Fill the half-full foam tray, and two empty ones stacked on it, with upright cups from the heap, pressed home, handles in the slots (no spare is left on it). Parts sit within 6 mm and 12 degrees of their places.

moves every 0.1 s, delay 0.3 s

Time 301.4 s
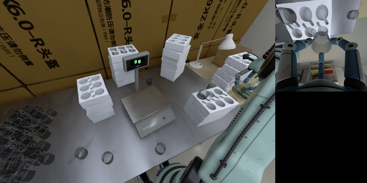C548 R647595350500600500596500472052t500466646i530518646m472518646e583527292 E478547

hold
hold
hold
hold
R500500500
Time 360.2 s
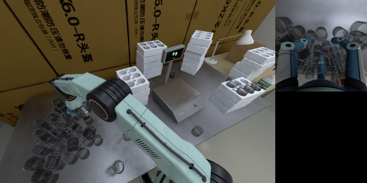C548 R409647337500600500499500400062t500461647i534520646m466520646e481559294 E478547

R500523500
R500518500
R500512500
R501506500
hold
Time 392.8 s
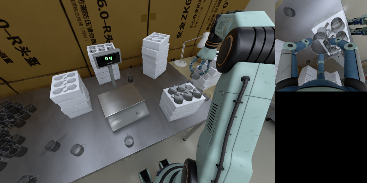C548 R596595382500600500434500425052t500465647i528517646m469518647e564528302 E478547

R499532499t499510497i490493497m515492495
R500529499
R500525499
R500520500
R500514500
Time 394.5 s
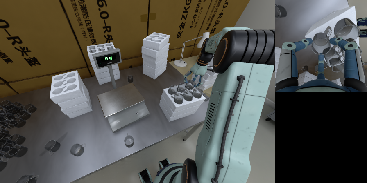C548 R595620381500600500434500425055t500464647i531517647m469518646e564530305 E478547

hold
hold
Rm499500501
R500499500
R500498500
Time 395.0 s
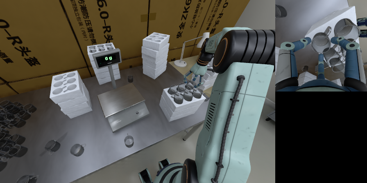C548 R595620381500600500434500425061t500461647i534519647m467519646e564530305 E478547

R500496500
R500487500
R497478501500501501500
R483477506503506506500
R467481512506512512500
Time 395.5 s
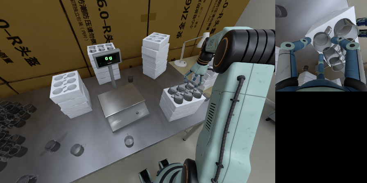C548 R595618380500600500434500425062t500461647i534519647m466519647e564530304 E478547

R452484516507518519500
R444486519507522523500
R439487521507524527500
R436488521506525530500
R435488521503525534500
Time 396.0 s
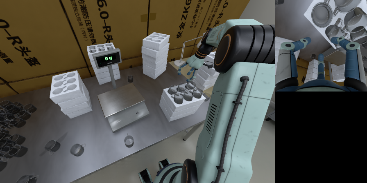C548 R579607386480597511421491440062t500461647i534519647m466519647e561527301 E478547

R437489519501523536500
R440489517499522538500
R443489515496520540500
R450490512494517541500
R455490509493514542500
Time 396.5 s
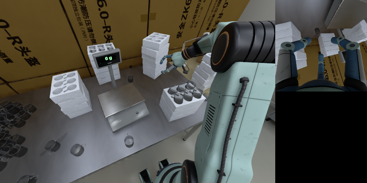C548 R543600398439572534421444476062t500461647i534519647m466519647e557525299 E478547

R462490505492511542500
R468490501491508543500
R476490497490504543500
R481491494490500543500
R489491491491497541500
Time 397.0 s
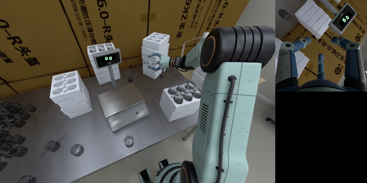C548 R517592403415519548479402503062t500461647i534519647m466519647e554528304 E478547

R495495489493495535500
R498508492496496522500
R499522497499499508500
R500525499
R500522499
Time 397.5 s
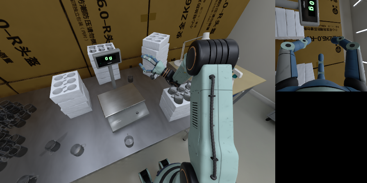C548 R510586399418467547546414520062t500461647i534519647m466519647e552539315 E478547

R500518500
R500515500
R500513500
R500510500
R500507500
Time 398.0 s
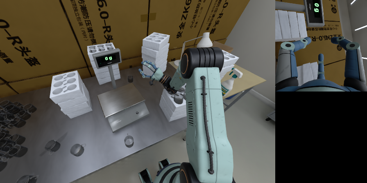C548 R510598399419464547549415520062t500461647i534519647m466519647e552547322 E478547

R500504500
hold
hold
R500502500
R500503500
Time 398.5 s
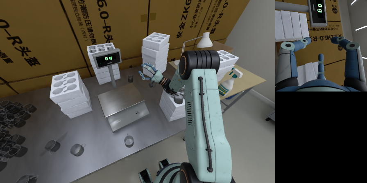C548 R510601399419464547549415520062t500461647i534519647m466519647e552551325 E478547

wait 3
R500488501
R501473500
R503463493
R505465483
R510475469
R514488458
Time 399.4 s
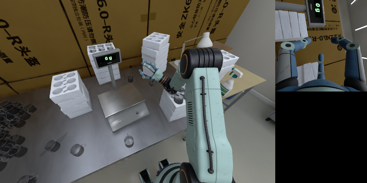C548 R510596398419465547549415521062t500461647i534519647m466519647e552547322 E478547

R513499463
R509508474
R504515487
R501519496
R500520500
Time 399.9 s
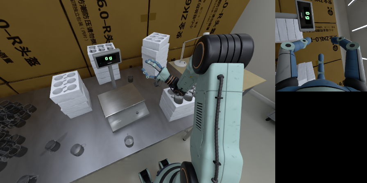C548 R515586382419465547549415521062t500461647i534519647m466519647e554534311 E478547

R500519501
R500518500
R500515500
R500513500
R500510500
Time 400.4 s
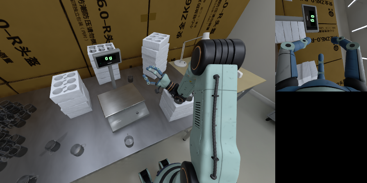C548 R517595379419465547549415521062t500461647i534519647m466519647e556539315 E478547

R500507500
R500504500
hold
hold
R500502501
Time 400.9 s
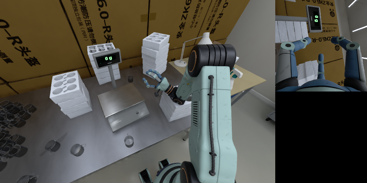C548 R517602379419464547549415520062t500461647i534519647m466519647e556544319 E478547

hold
R500499501
R500487501
R501473502
R504465509
R509465521
R517476541
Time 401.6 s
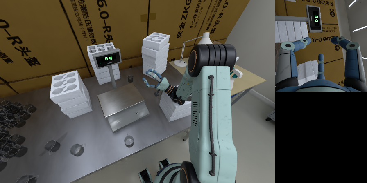C548 R516600379419465547549415521062t500461647i534519647m466519647e556542318 E478547

R523490554
R521501549
R515509534
R508515517
R503519505
